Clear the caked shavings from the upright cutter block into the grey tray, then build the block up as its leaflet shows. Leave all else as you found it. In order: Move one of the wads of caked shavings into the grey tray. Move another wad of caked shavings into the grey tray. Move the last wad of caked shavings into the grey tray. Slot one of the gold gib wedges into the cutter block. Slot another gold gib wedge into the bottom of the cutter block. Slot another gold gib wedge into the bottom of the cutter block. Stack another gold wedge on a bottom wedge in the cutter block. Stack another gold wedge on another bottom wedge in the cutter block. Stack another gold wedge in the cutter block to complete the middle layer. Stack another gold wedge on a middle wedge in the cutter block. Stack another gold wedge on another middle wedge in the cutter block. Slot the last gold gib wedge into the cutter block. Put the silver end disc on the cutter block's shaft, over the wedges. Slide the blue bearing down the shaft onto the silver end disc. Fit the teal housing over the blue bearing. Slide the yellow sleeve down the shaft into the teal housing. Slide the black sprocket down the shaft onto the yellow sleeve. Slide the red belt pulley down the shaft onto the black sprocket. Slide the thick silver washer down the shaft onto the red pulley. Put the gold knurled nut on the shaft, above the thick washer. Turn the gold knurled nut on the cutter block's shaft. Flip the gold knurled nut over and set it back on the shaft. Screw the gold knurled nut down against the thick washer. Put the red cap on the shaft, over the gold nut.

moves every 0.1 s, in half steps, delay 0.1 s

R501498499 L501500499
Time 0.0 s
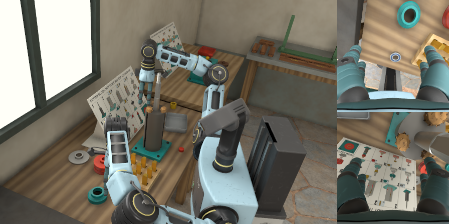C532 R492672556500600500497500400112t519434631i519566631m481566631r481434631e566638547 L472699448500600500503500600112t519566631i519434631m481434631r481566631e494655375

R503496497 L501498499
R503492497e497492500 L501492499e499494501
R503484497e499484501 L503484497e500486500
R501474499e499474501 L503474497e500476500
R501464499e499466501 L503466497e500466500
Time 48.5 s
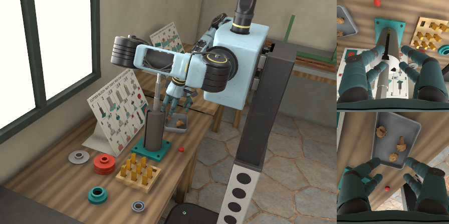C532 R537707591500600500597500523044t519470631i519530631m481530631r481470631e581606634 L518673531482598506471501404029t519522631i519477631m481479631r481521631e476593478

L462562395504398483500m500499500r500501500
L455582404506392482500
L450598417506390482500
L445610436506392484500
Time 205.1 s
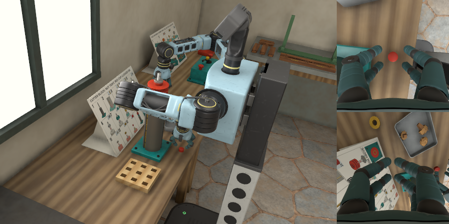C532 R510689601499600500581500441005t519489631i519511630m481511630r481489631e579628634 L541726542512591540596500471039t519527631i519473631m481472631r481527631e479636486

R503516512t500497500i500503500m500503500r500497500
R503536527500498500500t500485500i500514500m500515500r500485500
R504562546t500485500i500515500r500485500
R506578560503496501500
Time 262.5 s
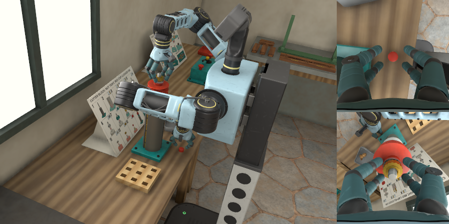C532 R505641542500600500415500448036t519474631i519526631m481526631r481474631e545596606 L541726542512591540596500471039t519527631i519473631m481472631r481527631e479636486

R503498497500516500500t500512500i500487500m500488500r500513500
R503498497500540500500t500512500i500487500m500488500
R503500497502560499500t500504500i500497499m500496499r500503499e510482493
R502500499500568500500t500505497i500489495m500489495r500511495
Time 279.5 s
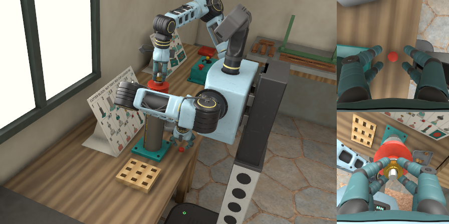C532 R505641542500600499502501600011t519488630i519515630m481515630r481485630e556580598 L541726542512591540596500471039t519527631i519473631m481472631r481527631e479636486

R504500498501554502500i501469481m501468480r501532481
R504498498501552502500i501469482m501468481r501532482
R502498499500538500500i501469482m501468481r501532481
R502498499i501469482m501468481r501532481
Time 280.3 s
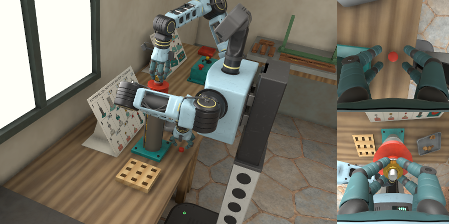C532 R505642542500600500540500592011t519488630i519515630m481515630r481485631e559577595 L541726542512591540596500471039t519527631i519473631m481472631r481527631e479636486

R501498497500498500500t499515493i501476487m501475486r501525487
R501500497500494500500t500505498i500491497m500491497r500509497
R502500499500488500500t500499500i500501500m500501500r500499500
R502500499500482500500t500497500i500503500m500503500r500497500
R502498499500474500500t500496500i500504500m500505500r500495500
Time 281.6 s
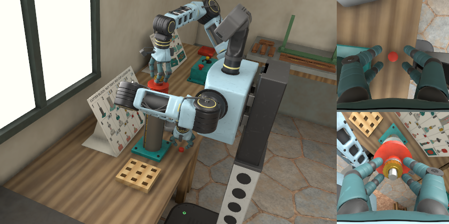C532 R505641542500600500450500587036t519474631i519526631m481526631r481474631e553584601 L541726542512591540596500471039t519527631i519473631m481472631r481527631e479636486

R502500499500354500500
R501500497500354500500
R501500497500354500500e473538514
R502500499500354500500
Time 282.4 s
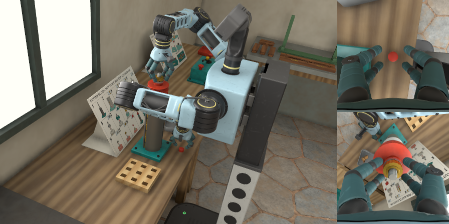C532 R505642542500600500415500447035t519475631i519526631m481526631r481474631e544597606 L541726542512591540596500471039t519527631i519473631m481472631r481527631e479636486

R501500497500354500500e477534503
R501500497500354500500
R501498497502354499500
R503498497500358500500e482530499
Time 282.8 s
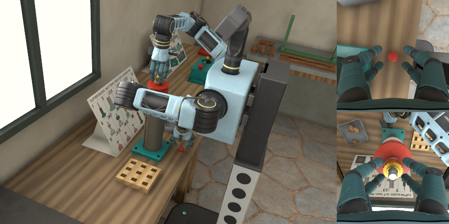C532 R505642542500600500479500402035t519475631i519526631m481526631r481474631e541602607 L541726542512591540596500471039t519527631i519473631m481472631r481527631e479636486

R502500499500374500500e493512499
R504500498500398500500e502498499
R502500499501434502500
hold
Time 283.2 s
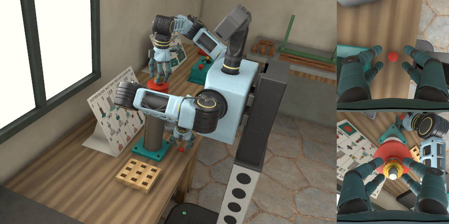C532 R505642542501600500548500412035t519475631i519526631m481526631r481474631e539605607 L541726542512591540596500471039t519527631i519473631m481472631r481527631e479636486

hold
R502498499500496500500
hold
hold
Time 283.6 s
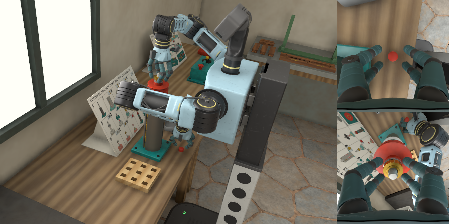C532 R505641542500600500561500421035t519475631i519526631m481526631r481474631e540605607 L541726542512591540596500471039t519527631i519473631m481472631r481527631e479636486

R504500498500506500500t500505500i500495500m500494500r500506500
R504500498500516500500t500511500i500489500m500488500r500512500
R501500497500540500500i500489500r500512500
R501500497500566500500t500510500i500489500m500490500r500510500
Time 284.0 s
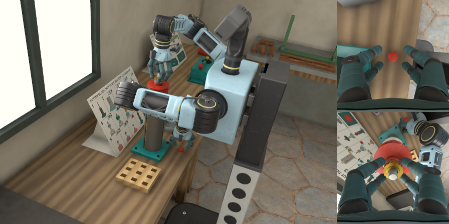C532 R505641542500600500557500418023t519481631i519520631m481519631r481481631e540605607 L541726542512591540596500471039t519527631i519473631m481472631r481527631e479636486

R501500497500594500500t500503499i500494498m500492497r500508497e512476497
R502500499502616499500t500510495i500482491m500480490r500520490
R502500499500630500500t499518490i500471483m500469482r500531481
R502498499500636500500t499518490i500471483m500470482r500531481e520466496
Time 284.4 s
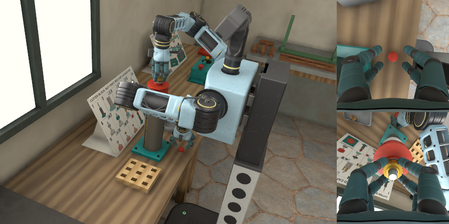C532 R505642542500600500510500401015t519485630i519516630m481515630r481485631e541602606 L541726542512591540596500471039t519527631i519473631m481472631r481527631e479636486

R502498499500638500500r500530482
R502498499500634500500t499516492m500472484r500529483
R502498499500620500500e519470494
R502498499500600500500
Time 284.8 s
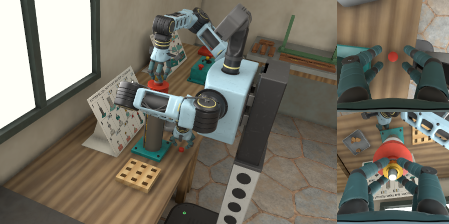C532 R505642542501600500440500420012t519486629i519515630m481514630r481486630e544596606 L541726542512591540596500471039t519527631i519473631m481472631r481527631e479636486

R502498499500580500500
R502498499500566500500
R501498497501558502500
R503498497500556500500
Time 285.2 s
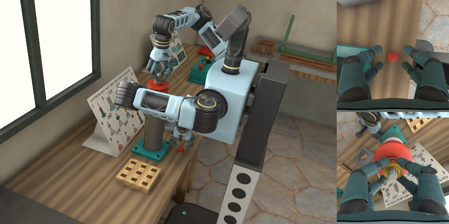C532 R505642542501600500411501454012t520486629i519515630m481514630r481486630e547593605 L541726542512591540596500471039t519527631i519473631m481472631r481527631e479636486

R503498497500554500500e513484495
R502498499500554500500
R502500499500554500500
R502498499501554502500
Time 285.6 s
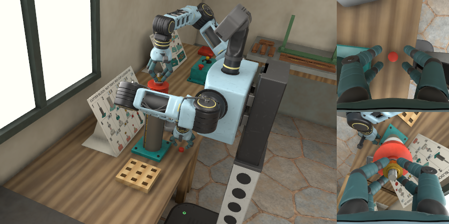C532 R505642542501600500401501483012t520486629i519515630m481514630r481486630e548591604 L541726542512591540596500471039t519527631i519473631m481472631r481527631e479636486

R502498499500554500500
R502498499500554500500
R501498497500554500500e512482493
R503500497500554500500
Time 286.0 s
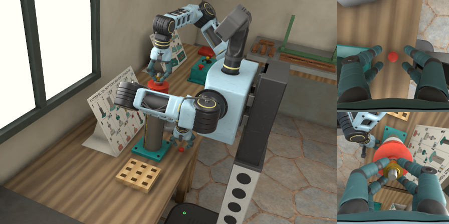C532 R505642542501600500401501513012t520487629i519515630m481514630r481486630e550589603 L541726542512591540596500471039t519527631i519473631m481472631r481527631e479636486

R503498497501554502500
R503498497500554500500
R502498499500554500500
R502498499500554500500
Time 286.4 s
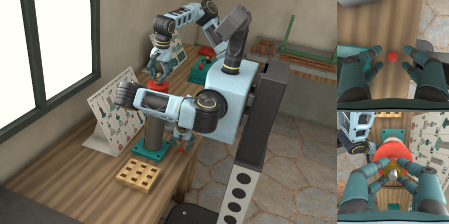C532 R505642542500600499409501542012t520487629i519515630m481514630r481486630e552586602 L541726542512591540596500471039t519527631i519473631m481472631r481527631e479636486

R501498497500554500500
R501498497501554502500t499515493e512482488
R502498499501554502500
R502498499500554500500
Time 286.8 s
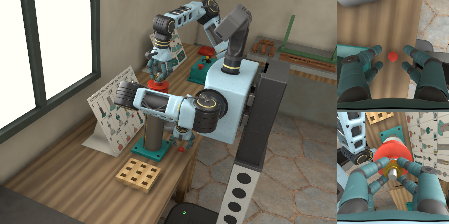C532 R505642542500600499425500567012t520486629i519515630m481514630r481486630e553584601 L541726542512591540596500471039t519527631i519473631m481472631r481527631e479636486

R501498497500554500500
R501498497500554500500
R501498497500554500500e513482486
R503498497500554500500
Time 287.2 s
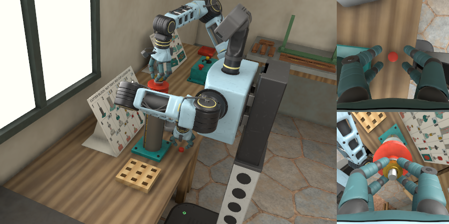C532 R505642542500600499448500586012t520486629i519515630m481514630r481486630e555582599 L541726542512591540596500471039t519527631i519473631m481472631r481527631e479636486

R501498497500554500500
R501498497500554500500
R501500497500554500500
R501500497502554499500
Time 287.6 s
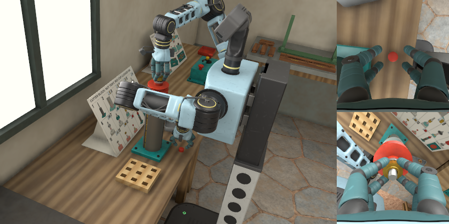C532 R505642542500600499476501597012t520486629i519515630m481514630r481486630e557579597 L541726542512591540596500471039t519527631i519473631m481472631r481527631e479636486

R501498497502554499500e502496495
R501498497501554502500
R502498499501554502500
R502498499501554502500
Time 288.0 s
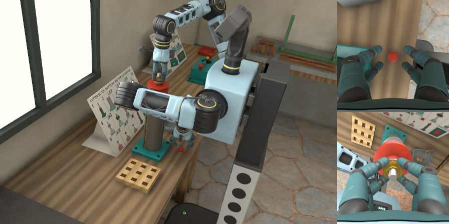C532 R505642542500600500506500600012t520487629i519515630m481514630r481486630e558578596 L541726542512591540596500471039t519527631i519473631m481472631r481527631e479636486

R501498497500554500500
R501498497500552500500
R501498497500538500500
hold
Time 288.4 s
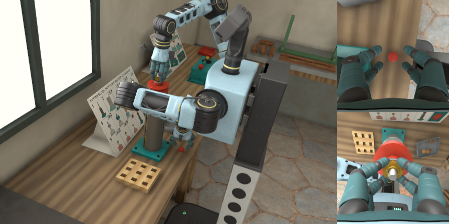C532 R505642542500600500535500594012t520486629i519515630m481514630r481486630e559576594 L541726542512591540596500471039t519527631i519473631m481472631r481527631e479636486

Rt498512495i501475486m501476486r501526485
Rt498508498i501481491m501482491r501520490
Ri501481491m501482491r501520490
Rt499509497i501481491m501482491r501520490
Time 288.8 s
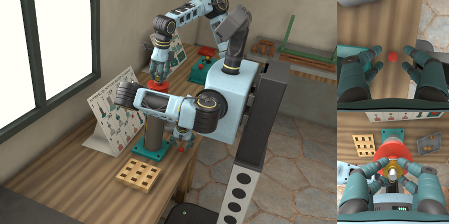C532 R505642542500600500540500592013t519485630i519515630m481514630r481485630e560575594 L541726542512591540596500471039t519527631i519473631m481472631r481527631e479636486

R501500497500498500500t499507497i501485494m501486494r501516493
R501500497500494500500t500503499i500495498m500495498r500506498
R501500497500488500500t500499500i500501500m500501500r500499500
R501498497500482500500t500497500i500503500m500503500r500497500
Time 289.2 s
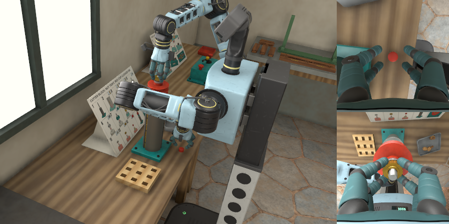C532 R505642542500600500539500592015t520485630i519516630m481515630r481485630e560575594 L541726542512591540596500471039t519527631i519473631m481472631r481527631e479636486

R502498499500474500500t500495500i500504500m500505500r500495500
R502498499500454500500t499491500i500508500m500509500r500491500
R502500499500432500500t499491501i500509501m500510501r500491501
R502500499500402500500t499495501i500505501m500507501r500494501e477526523
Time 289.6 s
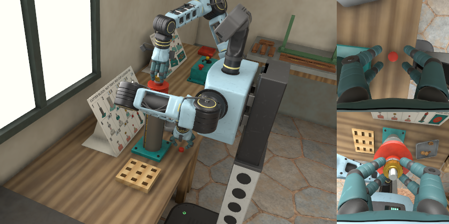C532 R505642542500600500522500598028t519478630i519522630m481521630r481478630e559577595 L541726542512591540596500471039t519527631i519473631m481472631r481527631e479636486

R502500499500378500500m500503501
R502500499500360500500
R502500499500354500500e469540528
R502500499500352500500
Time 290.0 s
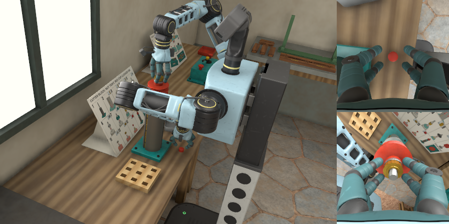C532 R505642541500600500458500591035t519475631i519526631m481526631r481474631e555581599 L541726542512591540596500471039t519527631i519473631m481472631r481527631e479636486

R502500499500352500500
R502500499500350500500e472540521
R502500499500354500500
R502498499500370500500
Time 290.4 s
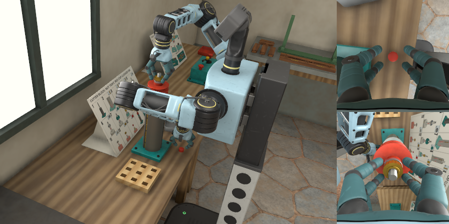C532 R505642542500600500405500531035t518475631i519526631m481526631r481474631e550588603 L541726542512591540596500471039t519527631i519473631m481472631r481527631e479636486

R501498497500394500500
R501498497500432500500
R501500497500464500500
hold
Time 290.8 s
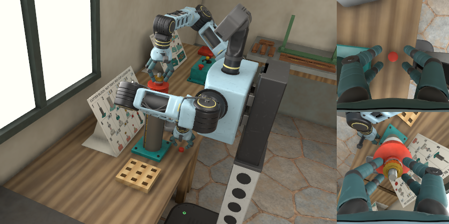C532 R505642542500600500403500477034t518475631i519525631m481526631r481474631e547593605 L541726542512591540596500471039t519527631i519473631m481472631r481527631e479636486

hold
hold
hold
R502498499500508500500t500505500i500494500m500494500r500507500e504494498
R502498499500518500500t500511500i500488500m500488500r500513500e506492498
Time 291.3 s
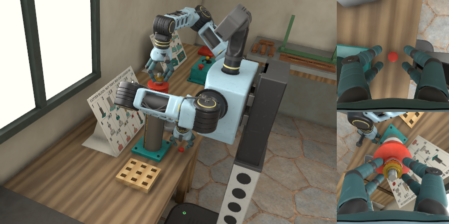C532 R505642541500600500404500473034t518475631i519525631m481526631r481474631e546594605 L541726542512591540596500471039t519527631i519473631m481472631r481527631e479636486

R502498499500540500500t500511500i500488500m500487500r500513500
R502500499500560500500t500504500i500497499m500496499r500503499
R502500499500568500500t500505497i500491496m500490495r500510495e512482493
R502500499500566500500t500513493i500478489m500478488r500523488
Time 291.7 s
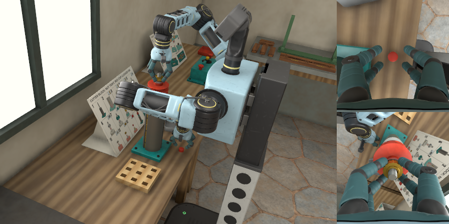C532 R505642542500600500400500495019t519483631i519518631m481518632r481482632e547592605 L541726542512591540596500471039t519527631i519473631m481472631r481527631e479636486

R502500499500560500500t500520489i500468482m500468481r500533481
R504498498500556500500t500519491i500471484m500470484r500531483
R504498498500554500500i500472484m500471484
R501498497500554500500
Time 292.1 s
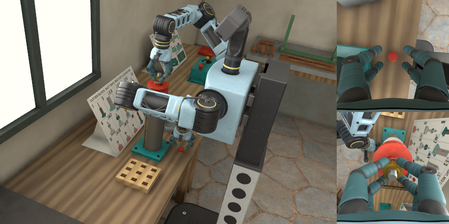C532 R505642542500600500404500529012t520486628i519514629m481514629r481485630e549589604 L541726542512591540596500471039t519527631i519473631m481472631r481527631e479636486

R501498497500554500500e511482491
R502498499500554500500
R502498499500554500500
R504498498500554500500
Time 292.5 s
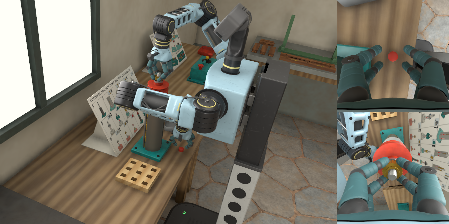C532 R505642542500600499417501556011t520487628i519514629m481514629r481485630e551587603 L541726542512591540596500471039t519527631i519473631m481472631r481527631e479636486

R501498497500554500500
R502498499501554502500
R501498497501554502500
R503498497500554500500e512482488
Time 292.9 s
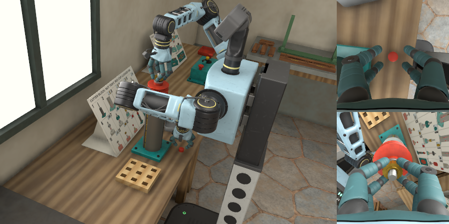C532 R505642542500600499437500578011t520487628i519514629m481514629r481485630e552585602 L541726542512591540596500471039t519527631i519473631m481472631r481527631e479636486

R503500497500554500500
R502498499500554500500
R502498499500554500500
R502498499500554500500
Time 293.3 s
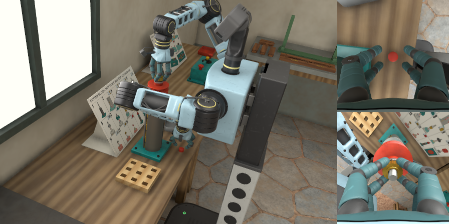C532 R505642542500600499463501593011t520487628i519514629m481514629r481485630e554582600 L541726542512591540596500471039t519527631i519473631m481472631r481527631e479636486

R501498497500554500500
R501498497500554500500e513482484
R501498497500554500500
R501498497502554499500
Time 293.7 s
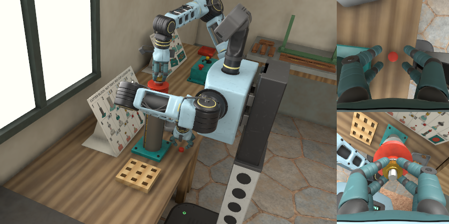C532 R505642542500600499492501600011t520487628i519514629m481514629r481486630e556580598 L541726542512591540596500471039t519527631i519473631m481472631r481527631e479636486

R503498497502554499500
R501498497500554500500
R502498499501554502500
R502500499501552502500
